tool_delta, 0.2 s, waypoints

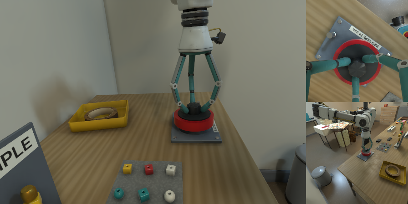R 95 203 450, 0 100 0, -6 0 -100, 31, tips 0 -21 198, 21 6 199, -21 9 199. Base. Camera 270, -3 37 93, 100 8 0

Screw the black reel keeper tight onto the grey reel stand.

R500501479500500501516t500489500i508509500m492505500 B500500500
